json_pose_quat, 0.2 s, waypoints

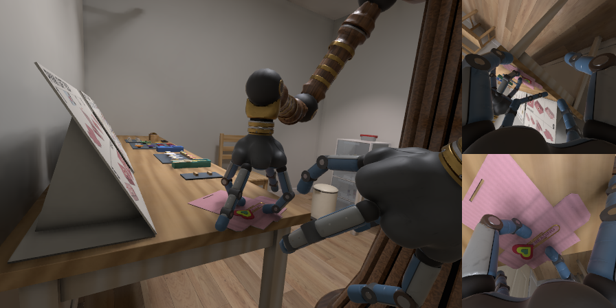R 582 -95 3, 0 -1 -100, -60 80 0, 45, tips 0 -32 162, 145 0 158, 0 32 163, -144 0 159. L 567 118 49, 8 -71 -70, -8 69 -72, 140, tips 0 80 179, 80 0 179, 0 -80 179, -80 0 179. Camera 841 352 211, -39 -91 -15, -92 38 7
{"right": {"position": [0.582, -0.095, 0.003], "rotation": [0.002, 0.315, -0.949, 0.002], "gripper": 0.045, "thumb": [0.000, -0.032, 0.162], "index": [0.145, 0.000, 0.158], "middle": [0.000, 0.032, 0.163], "ring": [-0.144, 0.000, 0.159]}, "left": {"position": [0.567, 0.118, 0.049], "rotation": [0.022, -0.052, 0.920, -0.387], "gripper": 0.140, "thumb": [0.000, 0.080, 0.179], "index": [0.080, 0.000, 0.179], "middle": [0.000, -0.080, 0.179], "ring": [-0.080, 0.000, 0.179]}}

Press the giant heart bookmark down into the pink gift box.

{"right": {"position": [0.581, -0.096, 0.005], "index": [0.146, 0.000, 0.157], "middle": [0.000, 0.032, 0.162], "ring": [-0.146, 0.000, 0.158]}, "left": {"middle": [0.001, -0.080, 0.179], "ring": [-0.080, -0.001, 0.179]}}
